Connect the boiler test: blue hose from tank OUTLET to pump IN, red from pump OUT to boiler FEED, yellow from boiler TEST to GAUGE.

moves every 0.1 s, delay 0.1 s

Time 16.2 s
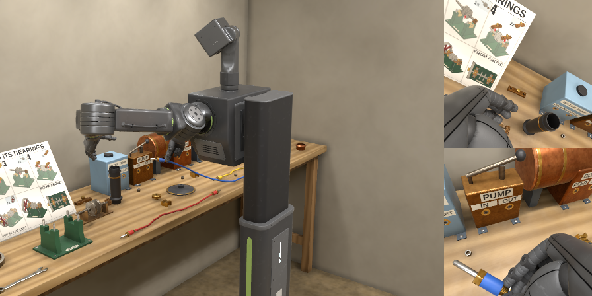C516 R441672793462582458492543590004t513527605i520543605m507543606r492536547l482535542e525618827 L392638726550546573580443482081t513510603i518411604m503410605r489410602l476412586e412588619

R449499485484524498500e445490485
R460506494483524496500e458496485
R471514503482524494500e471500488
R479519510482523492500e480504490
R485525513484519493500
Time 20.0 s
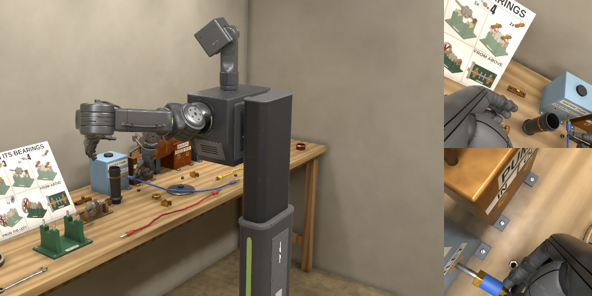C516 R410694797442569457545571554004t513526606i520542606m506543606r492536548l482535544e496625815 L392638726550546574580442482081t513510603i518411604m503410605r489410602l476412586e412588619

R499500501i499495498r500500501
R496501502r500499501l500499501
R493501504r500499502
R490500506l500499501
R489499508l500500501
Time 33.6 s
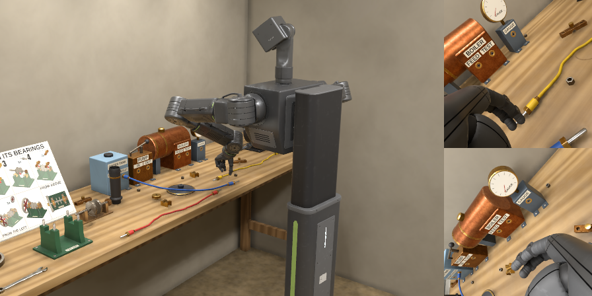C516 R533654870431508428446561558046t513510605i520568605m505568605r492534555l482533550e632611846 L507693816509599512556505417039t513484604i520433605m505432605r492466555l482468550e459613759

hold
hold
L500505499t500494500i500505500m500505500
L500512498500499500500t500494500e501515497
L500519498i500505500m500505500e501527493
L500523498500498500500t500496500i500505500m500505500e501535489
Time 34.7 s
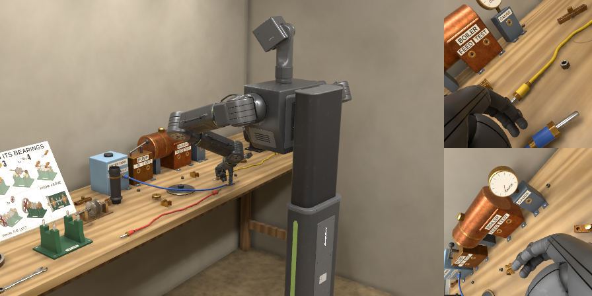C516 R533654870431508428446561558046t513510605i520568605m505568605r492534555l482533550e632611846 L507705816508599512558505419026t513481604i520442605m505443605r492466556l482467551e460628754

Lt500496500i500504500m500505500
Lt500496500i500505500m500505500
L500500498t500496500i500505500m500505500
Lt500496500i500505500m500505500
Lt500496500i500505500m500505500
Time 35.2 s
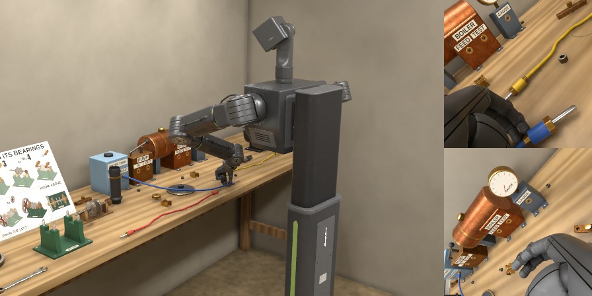C516 R533654870431508428446561558046t513510605i520568605m505568605r492534555l482533550e632611846 L507707816508599512559505419013t513475604i520449605m505450605r492466556l482467551e461631753

Lt499495500i500505500m500505500
Lt499500500i500501500m500506500
Li500499499m500506499
Lm500507499
Lt500492498i500504499m499503498l500500499
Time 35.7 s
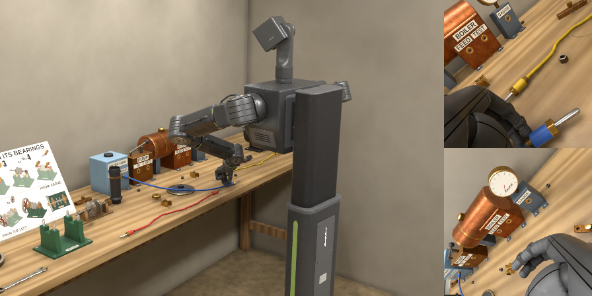C516 R533654870431508428446561558046t513510605i520568605m505568605r492534555l482533550e632611846 L507707816508599512559505419008t513475605i520452605m506456606r492466556l482467551e461631753

Lt501484496i499507499m499505497r500500498l500500498
Lt502478492i498510497m499508494l501500498
L500499499t502478492r500500497l501499498
L500495499t501481493m498509495l501499498
L500487499500499500500t500487496i499505498m497506497r500500498l501500498
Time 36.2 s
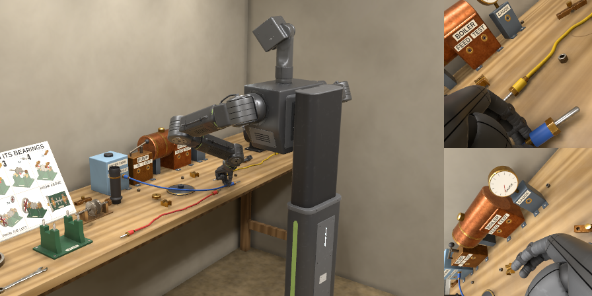C516 R533654870431508428446561558046t513510605i520568605m505568605r492534555l482533550e632611846 L507707816508599512559505419004t514472605i520455605m508456606r492466553l482467548e461631753

L499477497500498499500t500489497i499503499m498505498r500500498l500500498
L496466495499494498500r500500498l500500498e490481498
L492454490498490496500m500506497r500500498l500500498e486474496
L488446486496484494500i500504499r500500498e484460498
L484441482494479492500t501486496i499505498m499508496r500499498l500499498e485446500
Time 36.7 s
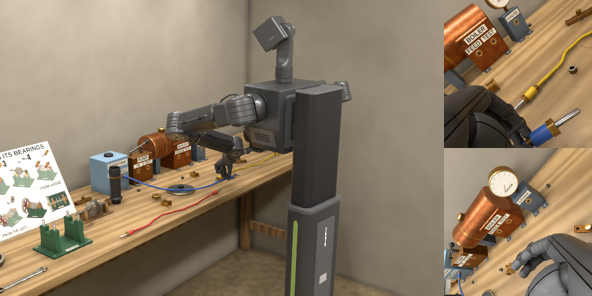C516 R533654870431508428446561558046t513510605i520568605m505568605r492534555l482533550e632611846 L506697815510599512563503422005t513473605i519454605m506456606r492466550l482467545e458625752

L481441480493475491500t501484495i499506498e487435500
L480448480493473490500t501482494i499507497m499509495e489435497
L479458481494472489500t501481493i499508497m499510495r499499499l500499499e492440493
L479468483495471488500t502479492i498509496m498511494e494450490
L479476484496471487500t501479492e496456488
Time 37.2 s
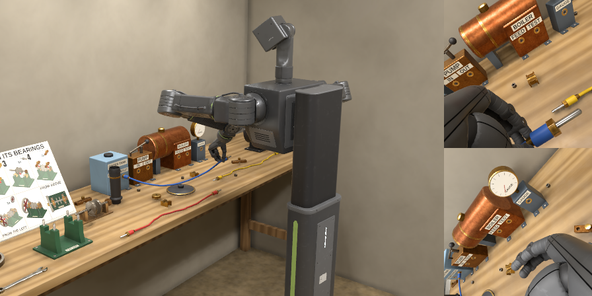C516 R533654870431508428446561558046t513510605i520568605m505568605r492534555l482533550e632611846 L499676808519598508584488447004t514472605i520455605m507456606r492465548l482465543e452602751

L479480485496470487500r500499499e496463486
L478483486497470487500m500512494e494472482
L475486488498470487500e489485476
L468491490499471487500t502481493i499507497m500511494e486497471
L458497493500471486500t501486496i499505499m499508496e484505467
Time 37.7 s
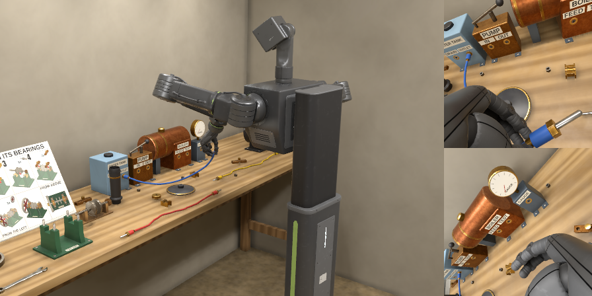C516 R533654870431508428446561558046t513510605i520568605m505568605r492534555l482533550e632611846 L490667802532593515594470486004t513472605i519456605m506456606r491464547l482465543e449588744

L449503497502472486500t500489497i500503499m499507497
L440509500503471487500
L434513502504471488500t501487496i499504498m499508496
L431515503505471488500t501485495i499505498m499509495
L430516503506472488500t501483495i498506498m499510495
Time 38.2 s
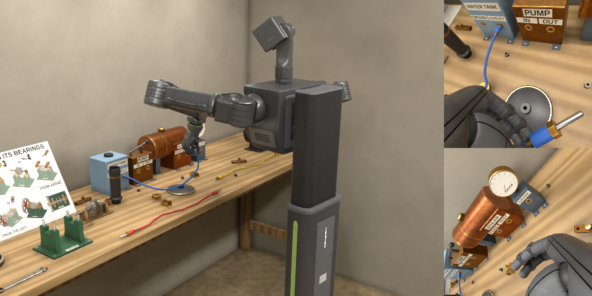C516 R533654870431508428446561558046t513510605i520568605m505568605r492534555l482533550e632611846 L470669803541586532584451523005t513473605i520455605m506455607r491464547l482465543e443593730

L430516503506471488500t501482494i498507498m499510495e495517483
Re499503500 L431516503506472489500t501480493i498508497m498511494e497518489
L433516504505472489500t501478492i498510496m498512494e499518497
L440519504505475490500
L450523504504480492500
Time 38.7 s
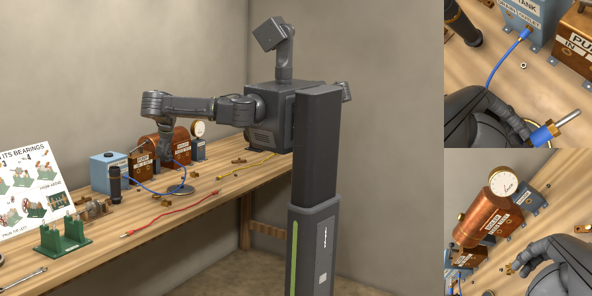C516 R533654870431508428446561558046t513510605i520568605m505568605r492534555l482533550e633611845 L441675806538575554560436548004t512472605i519456605m504456607r491464547l482465543e440601723

L463528504503485495500
L476532504
L486533504501496499500
L493531504
L496525502
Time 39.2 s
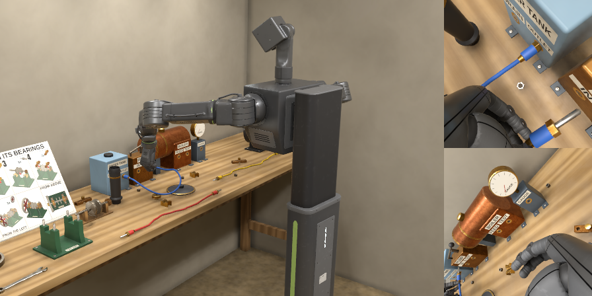C516 R533654870431508428446561558046t513510605i520568605m505568605r492534555l482533550e633611845 L426686808532570563544430556004t512472605i519456605m504457607r491464547l482465543e441610726

L498515501
Lt502482494i499507497m501509495
L500502499t501488496i500504498m501507496
hold
hold
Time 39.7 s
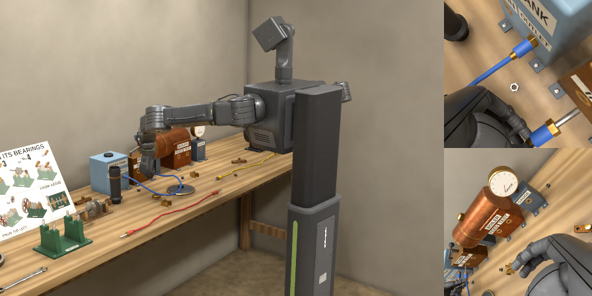C516 R533654870431508428446561558046t513510605i520568605m505568605r492534555l482533550e633611845 L424693809532570564543430556004t513472605i519456605m505456607r491464547l482465543e443614729

hold
L499501498499500499500
L497503498499500498500
L496504499498500497500
L496504499498500497500
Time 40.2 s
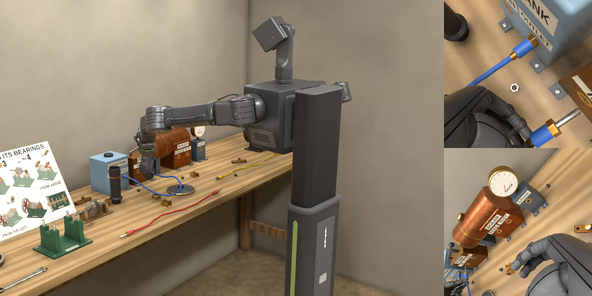C516 R533654870431508428446561558046t513510605i520568605m505568605r492534555l482533550e633611845 L424694809532571563543430557004t513473605i520456605m505456607r491464547l482465543e443615729

L496503501
L495501502499500498500
L493500504
L492499504
L494499503
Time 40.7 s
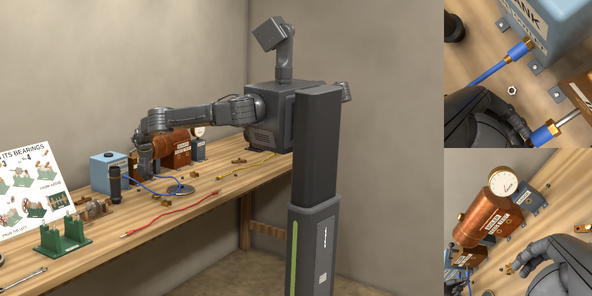C516 R533654870431508428446561558046t513510605i520568605m505568605r492534555l482533550e633611845 L422695810535571561540429558004t513473605i520456605m505456607r491464547l482465543e445617733

hold
hold
hold
hold
L497498500t501483495i499506498m499509496
L495497502t501482494i499507498m499509495
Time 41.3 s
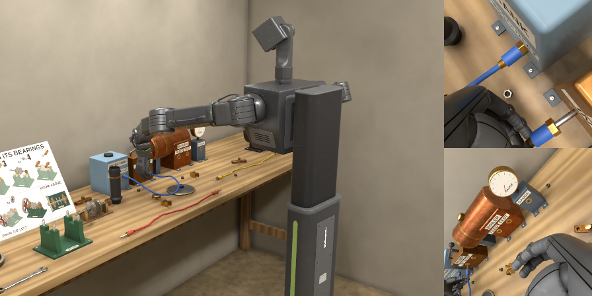C516 R533654870431508428446561558046t513510605i520568605m505568605r492534555l482533550e633611845 L421695811535571561540429558004t513473605i520455605m505456606r491464547l482465543e445618735

L492497504
L490498506t502479493i498508497m499511494
L488498508t502476491i497510496m499512493
L486498510t503473489i497511495m500513492
L487500510t504471487i497512494m501514491
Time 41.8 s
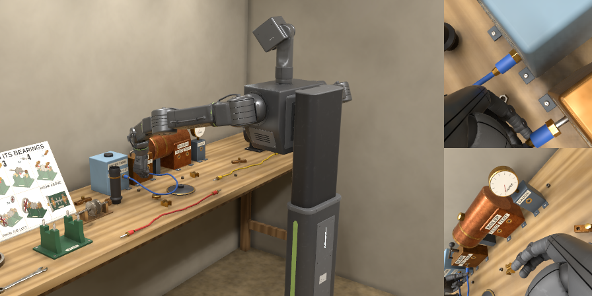C516 R533654870431508428446561558046t513510605i520568605m505568605r492534555l482533550e633611845 L417694813535571561540429558003t512472605i520456605m503457606r491464547l482465543e447619738

L486499510t504468485i497514493m498516490
L487499509t504467484i498515493m498517490
L492500505i497514493
Lt505468485i495513494m498515491
Lt504473489i497511495m499513492
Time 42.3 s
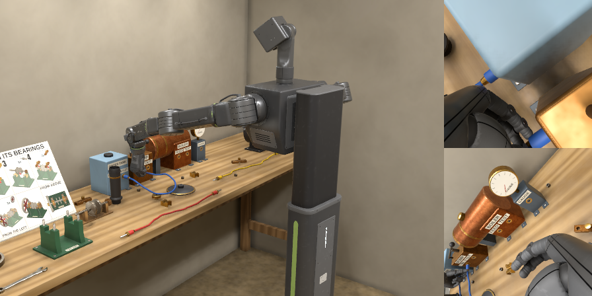C516 R533654870431508428446561558046t513510605i520568605m505568605r492534555l482533550e632612846 L414694815536571561540430559003t511473605i520456605m505458606r491464547l482465543e452622746

Lt503478492i496507497m499510494r500500501l500500501
Lt503484496i496505499m499507497r500501502l500501502
Lt503486496i498504499m499506497r500501503l501501503
hold
R500497500 L499499503t505487497i499503499m500504498l500500501
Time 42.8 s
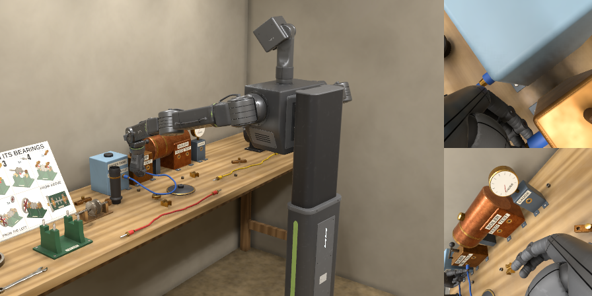C516 R533654870431508428446561558046t513510605i520568605m505568605r492534555l482533550e632612846 L414694815535571561540430559004t508474606i520456606m505459606r492465549l482466545e452622746

R500489500 L500499501t505497499i501493501m501492500r500501502l501501502
R500477500 L501498499t505510499i501480501m501481500r500502503l500501503
R499461499 L502497496t505516499i501480500m501479500r500501503l500501502
R500449498 L502492489t504518499i499482498m499480499r500501502l500500501
R501444497 L500484483500501501500t501510500r500500502l500500501e485484477
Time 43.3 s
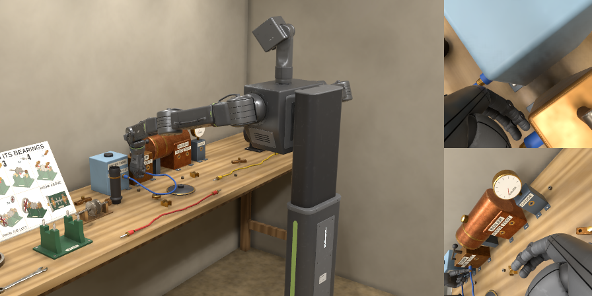C516 R532648871431508428446561558046t513510605i520568605m505568605r492534555l482533550e634609845 L414694816535571561540430558027t512481605i521440607m506443606r492467553l482467548e451621745

R501452497 L498475478500504503500t500503500i499496499e482477473
R501469497 L498467477500509505500l500500501
L500459479500515508500r500499501l500500501
R500495499 L504452482500523513500
L509451483500529516500
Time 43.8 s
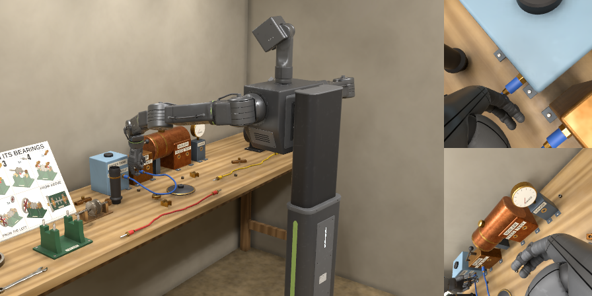C516 R533632870431508428446561558046t513510605i520568605m505568605r492534555l482533550e636605843 L413684809536573558549432555046t513490604i520432605m505431605r492467555l482467549e443612732

L513454480500533519500
L516463473500535519500e493471458
L519472464500535520500e495476451
L522481457500535520500e498482444
L524487452500536520500e501490442
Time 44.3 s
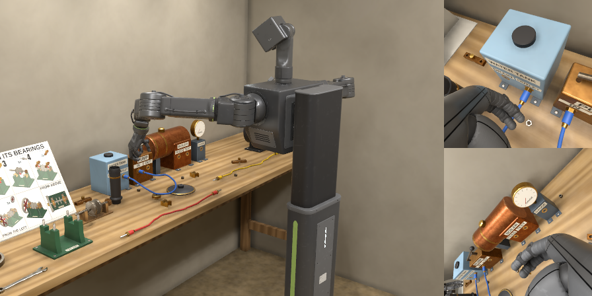C516 R533632870431508428446561558046t513510605i520568605m505568605r492534555l482533550e636605843 L418667799538583542583450525046t513490604i520432605m505431605r492466555l482467550e439599715

L525490449500536519500e505494440
L525491448499536519500
L525492448499536520500
L525492448499536520500
L525492448500535520500
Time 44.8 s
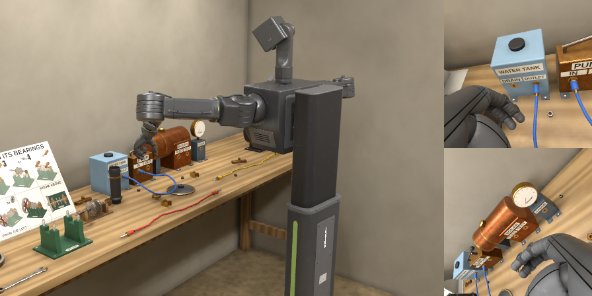C516 R533632870431508428446561558046t513510605i520568605m505568605r492534555l482533550e636605843 L427663778529593524595476479046t513490604i520432605m505431605r492466555l482467550e441596689

L525492449500534519500
L524493452500532518500
L521493458500529516500
L516495467500522512500
L510497480500514507500
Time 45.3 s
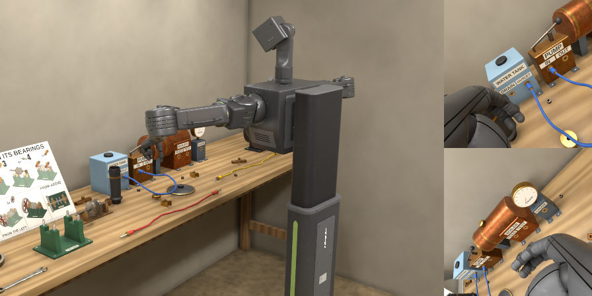C516 R533632870431508428446561558046t513510605i520568605m505568605r492534555l482533550e636605843 L436660758511598515578501437046t513490604i520432605m505431605r492466555l482467550e453602662

hold
L501500497499502501500
L500500499
hold
hold
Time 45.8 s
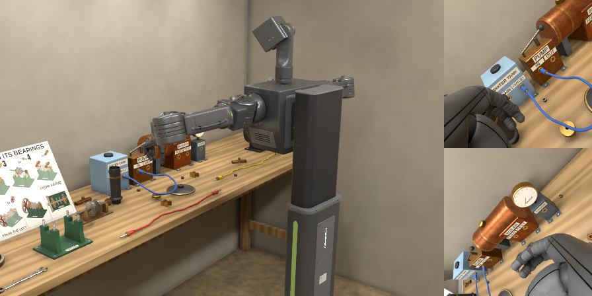C516 R532632870431508428446561558046t513510605i520568605m505568605r492534555l482533550e636605844 L438660753506599513569505428046t513490604i520432605m505431605r492466555l482467550e459604656

B501496501
B503487502
B505477504
B506467507
B508458509
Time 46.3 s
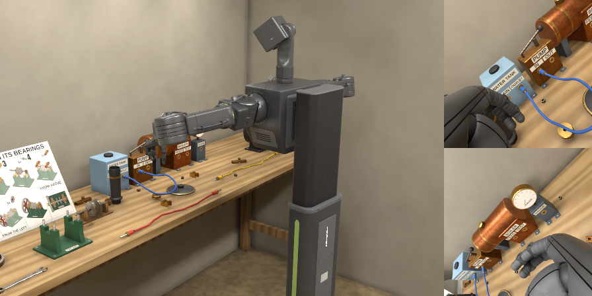C516 R534631873432508427446561558046t513510605i520568605m505568605r492534555l482533550e638605848 L439660755507599514570505429046t513490604i520432605m505431605r492466555l482467550e462604660

B510451510
B512445510
B513441511
B513437513
B513436513
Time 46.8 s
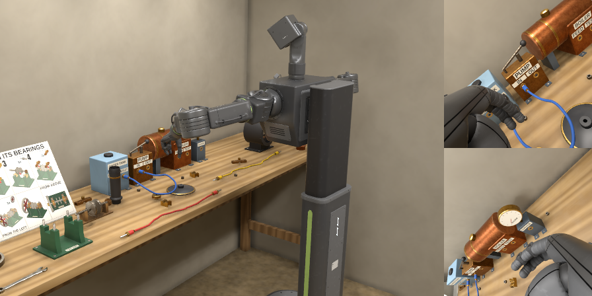C516 R544632895435508425444561556046t513510605i520568605m505568605r492534555l482533550e648605874 L454660775506599513572505431046t513490604i520432605m505431605r492466555l482467550e479604679

B513435513
B513437512
B513440512
B512446511
R499499498 B510452510
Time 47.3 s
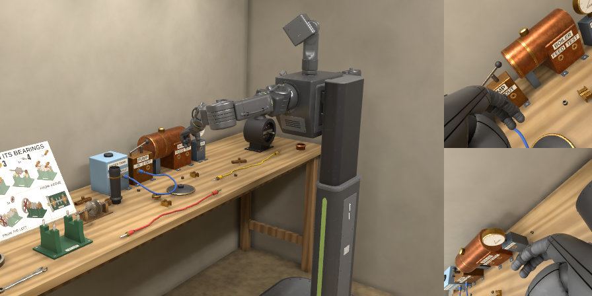C516 R555632924438508422441561553046t513510605i520568605m505568605r492534555l482533550e660605907 L471659799505599513576505435046t513490604i520432605m505431605r492466555l482467550e500604704

B508459508
L500500497501500500500 B507467506
B505476505
B503486503
L499500497
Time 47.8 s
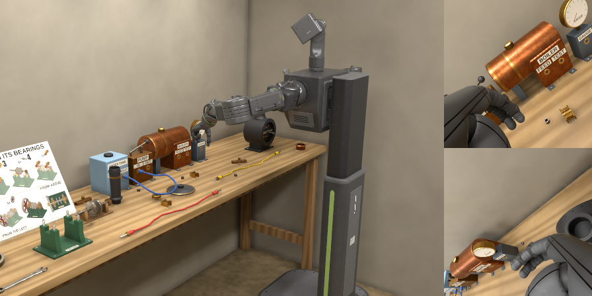C516 R561632942441508420439561551046t513510605i520568605m505568605r492534555l482533550e667605928 L481659814504599514577505437046t513490604i520432605m505431605r492466555l482467550e513605720

hold
hold
hold
hold
L504504495
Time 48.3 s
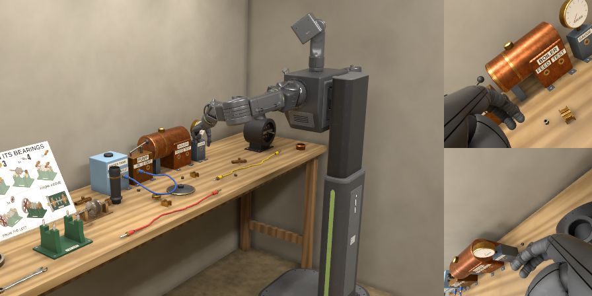C516 R560631942441508420439561551046t513510605i520568605m505568605r492534555l482533550e667605929 L480660814505599514578505437046t513490604i520432605m505431605r492466555l482467550e513604721

L506510486500499500500
L511521471
L516531458500498500500
L520540448500497500500
L522546444500497500500
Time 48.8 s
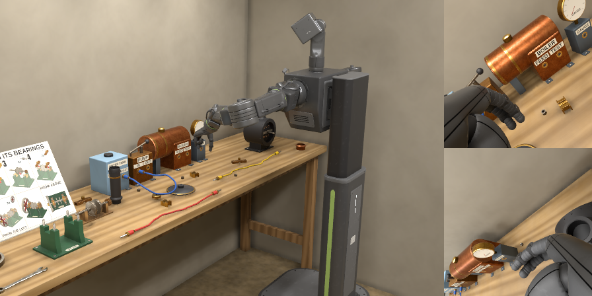C516 R561632942441508420439561551046t513510605i520568605m505568605r492534555l482533550e667605929 L483665807504599514578505438046t513490604i520432605m505431605r492466555l482467550e520607716

L520550450e538498481
L517553459499498500500e518495492
L511551473e497495501
L507545484e485499507
L504530493
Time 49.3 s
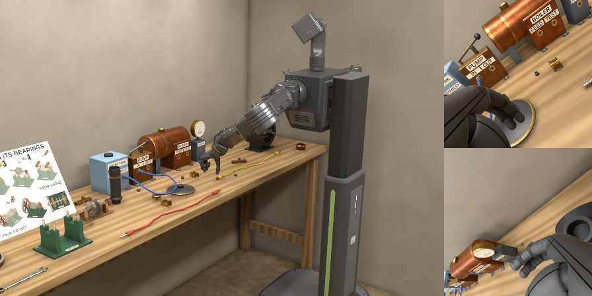C516 R561632942441508420439561551046t513510605i520568605m505568605r492534555l482533550e667605929 L490685789503599514580506441046t513490604i520432605m505431605r492466555l482467550e533607709

hold
hold
hold
L501500499
hold
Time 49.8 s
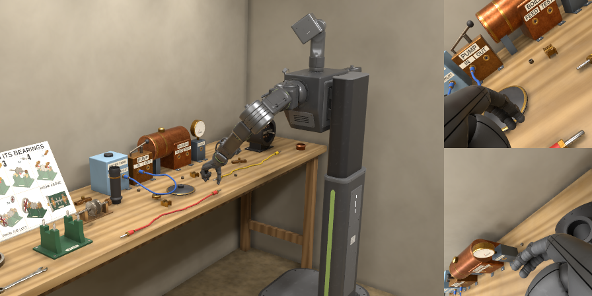C516 R561632942441508420439561551046t513510605i520568605m505568605r492534555l482533550e667605929 L491693787504599514580505441046t513490604i520432605m505431605r492466555l482467550e530607710

L500503499t500495500i500505500m500505500
L500508499500501500500
L500515499t500495500i500505500m500505500e489503506
L500521499500502500500t500496500i500504500m500505500e484504509
L499524498t500496500i500504500m500505500e478501512
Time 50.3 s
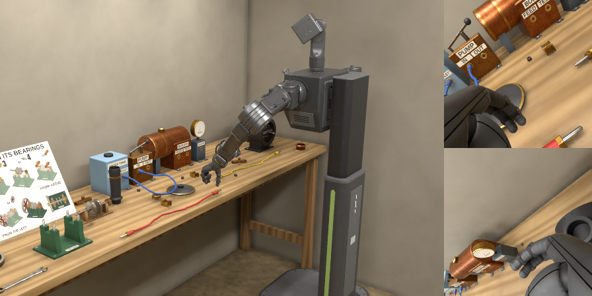C516 R561632942441508420439561551046t513510605i520568605m505568605r492534555l482533550e667605929 L491696787504599514580505440036t513485604i520437605m505436605r492466555l482467550e528608711

L499526498500502500500t500496500i500504500m501505500e473499516
L500523498t500496500i500504500m501505500e473498517
L501519499t500496500i500504500m500505500
L501512500t500496500i500504500m500505500
L501507500t500496500i500504500m500505500
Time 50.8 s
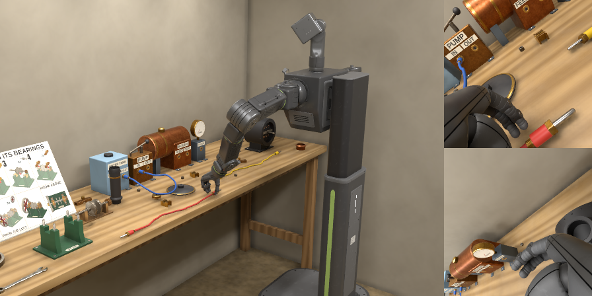C516 R561632942441508420439561551046t513510605i520568605m505568605r492534555l482533550e667605929 L490706787504599514579505438023t513480605i520443605m505444605r492466555l482467550e519608717

Lt500495500i500504500m500505500
Li500504500m500505500
Lt499495500i500504500m500505500
Lt499495500i500504500m500505500
Lt500495500i500505500m500505500
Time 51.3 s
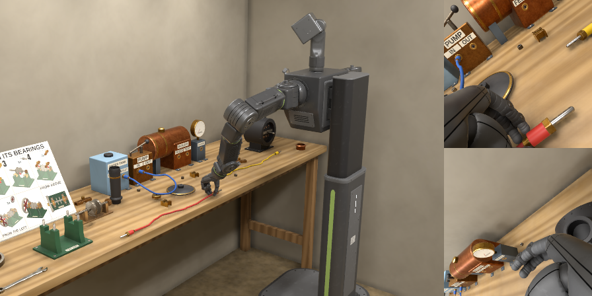C516 R561632942441508420439561551046t513510605i520568605m505568605r492534555l482533550e667605929 L490707787504599514579505439010t513473605i520449605m505452605r492466555l482467550e516608719

Lt500499500i500500501m500505500
Li500499500m500506500
Lt500500499m500507499
Lm500507499
Lt501489497i499506498m499504497
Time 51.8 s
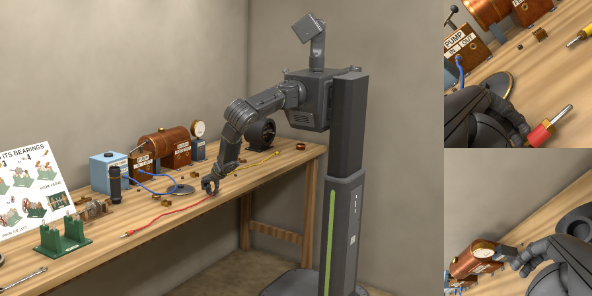C516 R561632942441508420439561551046t513510605i520568605m505568605r492534555l482533550e667605929 L490707787504599514579505438009t513475605i520449606m506458606r492466555l482467550e516608719

Lt501483495i499508498m499505496r500500497l501500498
L501499499t501481495i499508498
L501495499501501500500
L501489500501500500500t501484495r500500498l501500498
L500480503501499499500m498507496r500500498
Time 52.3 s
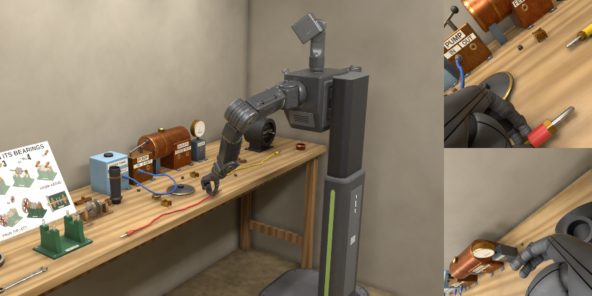C516 R561632942441508420439561551046t513510605i520568605m505568605r492534555l482533550e667605929 L490706787504599514578505438006t513472605i520452605m506457606r492466553l482467548e517608718

L499471509501497498500r500500498l500500498e510492491
L497462520501495497500r500500498l500500498
L495456531501492495500t501489497i499505499m500506498r500500498
L494453542502490492500t501488496i499505498m500506497r500500498l500500498
L494452549503488490500t502486496i499506498m499507497r500499498
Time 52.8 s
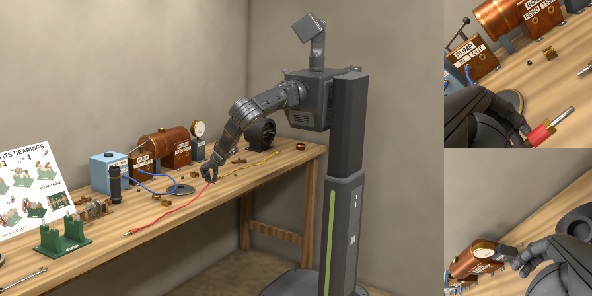C516 R561632942441508420439561551046t513510605i520568605m505568605r492534555l482533550e667605929 L489693794507599515583503444006t512473605i520452606m506456606r492466550l482467545e520605716

L494452553503487489500t501484495i498507497m499508496l500499499
L494452556503486489500t502482494i498508497m499509495
L494455558504484488500t502480493i498509497m499510495r499499499
L494458560504482488500t502479492i498510496m498511494l500499499
L494464563504479487500
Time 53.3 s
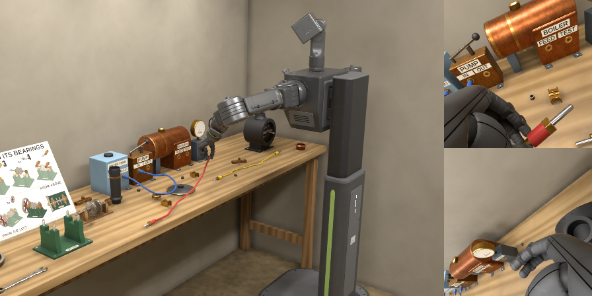C516 R561632942441508420439561551046t513510605i520568605m505568605r492534555l482533550e667605929 L486674816519596522592491461005t512472605i520452606m506456606r492465548l482466543e510605724

L494469566504477486500r500499499
L494474568505475485500
L494477568505475485500e465491570
L493480565505474485500e473491568
L492485558504474485500e479491563
